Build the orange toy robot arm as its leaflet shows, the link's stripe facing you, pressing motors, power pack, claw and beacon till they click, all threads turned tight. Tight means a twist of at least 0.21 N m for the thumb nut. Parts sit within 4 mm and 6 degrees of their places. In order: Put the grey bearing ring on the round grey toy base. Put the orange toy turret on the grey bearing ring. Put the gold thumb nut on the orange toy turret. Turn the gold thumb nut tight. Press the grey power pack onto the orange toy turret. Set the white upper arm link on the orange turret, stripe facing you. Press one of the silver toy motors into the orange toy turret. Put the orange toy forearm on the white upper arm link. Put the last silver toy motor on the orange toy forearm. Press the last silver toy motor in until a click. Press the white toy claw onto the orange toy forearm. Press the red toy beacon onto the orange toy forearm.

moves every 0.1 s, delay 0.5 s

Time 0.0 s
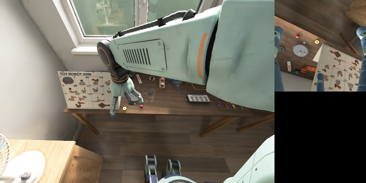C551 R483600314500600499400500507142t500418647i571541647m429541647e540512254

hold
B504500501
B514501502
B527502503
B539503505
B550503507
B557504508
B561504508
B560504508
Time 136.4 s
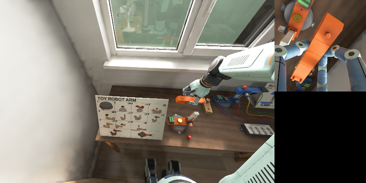C551 R578623335490599513505487599021t500469647i507510642m493510641e558514260

hold
hold
R499500500
hold
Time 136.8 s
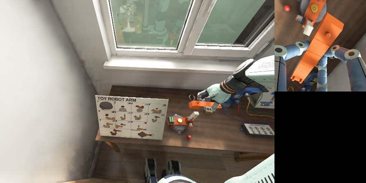C551 R592622325488598513504488599021t500469647i507510642m493510641e560512256

hold
R499499494502500500500
R498499489504500500500
R499500486504500500500
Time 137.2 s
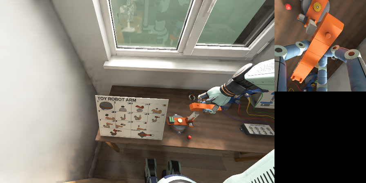C551 R594625324488598512504488599021t500469647i507510642m493510642e561513258

R499502487
R500504491
R500506496
R500506499
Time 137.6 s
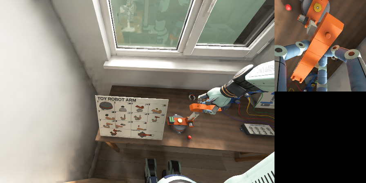C551 R593625323487598513504487599021t500469647i507510642m493510642e561513256

R500506500
R498503502
R497501504
R497502503499500500500
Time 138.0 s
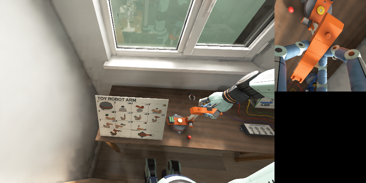C551 R593626318487598517504484599021t500469647i507510642m493510642e559511253

R499504502497500499500
R499504502493500496500
R498505504489501493500
R497506505489501492500
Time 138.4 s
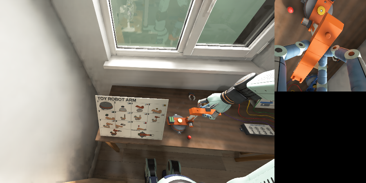C551 R592628319488598517504484599021t500469647i507510642m493510642e560512254

R498506504490501492500
R499503502494500495500
hold
hold
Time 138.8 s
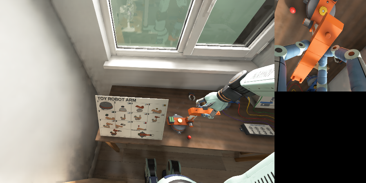C551 R592630320492599509504492600021t500469647i507510642m493510642e560512256

R500506500
R500512500
R500512500
R499511500
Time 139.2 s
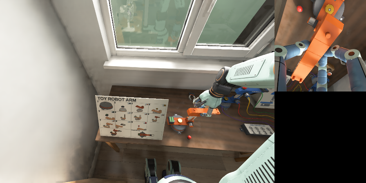C551 R591632320501600497504503600021t500469647i507510642m493510642e561514261

R499509500
R500507500
hold
hold
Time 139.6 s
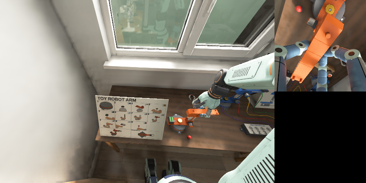C551 R591635320500600497504503600021t500469647i507510642m493510642e561515263

hold
Rt500519493i497492498m502492498
R500501500t500499500i499500500m501500500
Rt500498500i502501500m498501500
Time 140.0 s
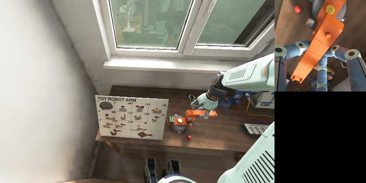C551 R591638321500600497504503600021t500469646i507510642m493510642e562516265

Rt500496500i504501500m496501500
Rt500491500i517507502m482507502
Rt500488500i524509504m475510504
Rt500493500i519506504m480506504
Rt500502500
R500498500t500506500i504500501
R500490500i502500500
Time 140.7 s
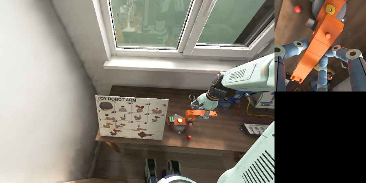C551 R591638321500600497504503600028t500465647i510512642m491512642e562516265

R500481500t500502500i502500500
R500475500m499500500
R500473500t500505500i496497500m504497500
R500475501
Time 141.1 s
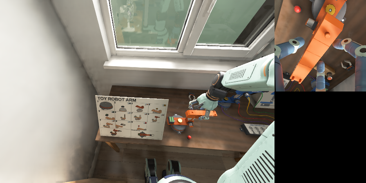C551 R591638321500600497504503600060t500459647i531519646m469519646e562516265

R500480501t500505500
R500489500t500505500i496498500m504498500
Rt500505500i496498500m504498500
Rt500507498i492495498m508495498
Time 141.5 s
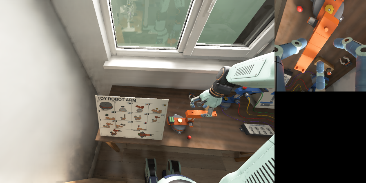C551 R591629321500600497504503600059t500462647i532519646m468519646e560514261

Rt500501500i498499500m502499500
hold
B500499500
B500496500
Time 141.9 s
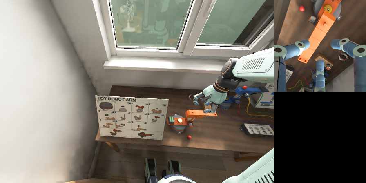C551 R591622321500600497504503600046t500469647i527516646m473516646e558512257

B499493500
B499490500
B499487500
B499485500
B499482500
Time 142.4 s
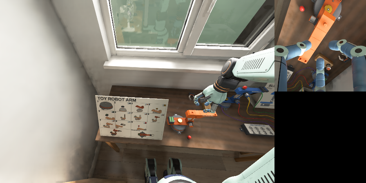C551 R591622321500600497504503600040t500472647i524514646m476514646e559512257

B499480500
B498477500
B498475500
B498473499
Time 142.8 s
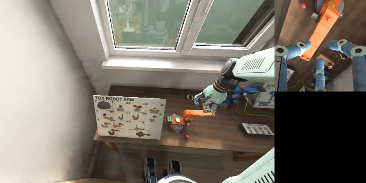C551 R591622321500600497504503600040t500472647i524514646m476514646e559512257

B498471499
B498469500
B497467500
R500500500 B497466500
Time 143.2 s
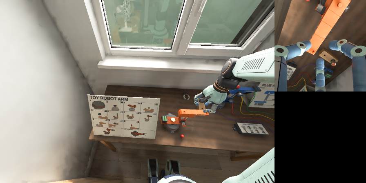C551 R591623321500600497504503600040t500472647i524514646m476514646e559512257

B497465500
B497463500
B497461500
B497461500
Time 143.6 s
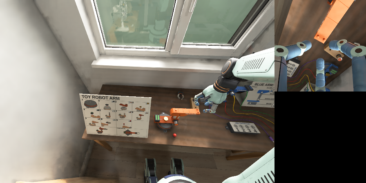C551 R591622321500600497504503600040t500472647i524514646m476514646e559512257

B497461499
B497461499
B498461500
B497460500
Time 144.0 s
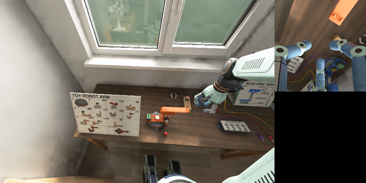C551 R591622321500600497504503600040t500472647i524514646m476514646e559512257

B497461500
B497463500
B497463500
B497464499
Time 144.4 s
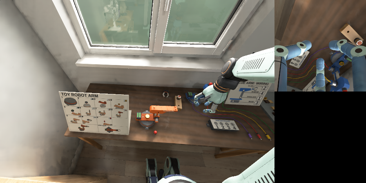C551 R591623321500600497504503600040t500472647i524514646m476514646e558512257

B498465499
B498466500
B498468500
B497469500
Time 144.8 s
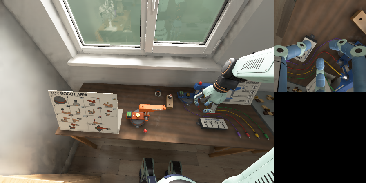C551 R591623321500600497504503600040t500472647i524514646m476514646e558512257

B497470500
B498473500
B499475500
B499478500
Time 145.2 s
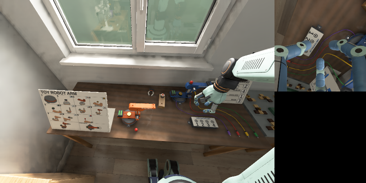C551 R591623321500600497504503600040t500472647i524514646m476514646e558512257

B498480500
B498483500
B499485500
B499488500
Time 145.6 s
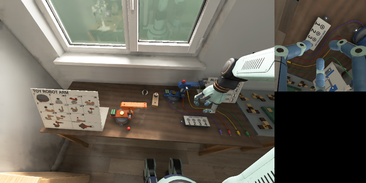C551 R591623321500600497504503600040t500472647i524514646m476514646e558512257

B499491500
B500494500
B500496499
hold
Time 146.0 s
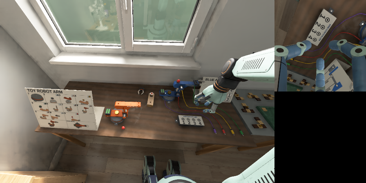C551 R591623321500600497504503600040t500472647i524514646m476514646e558512257

hold
hold
hold
hold
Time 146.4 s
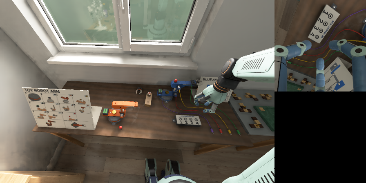C551 R591622321500600497504503600040t500472647i524514646m476514646e558512257

R489504509500504500500
R477508519500508500500
R469511526500511500500
R463514531501513500500
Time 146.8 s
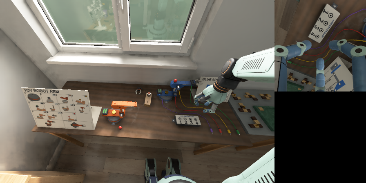C551 R591622321500600497504503600040t500472647i524514646m476514646e559512257

R460515533501514500500
R460514534501515500500
R460514534501515500500
R460514533501514500500
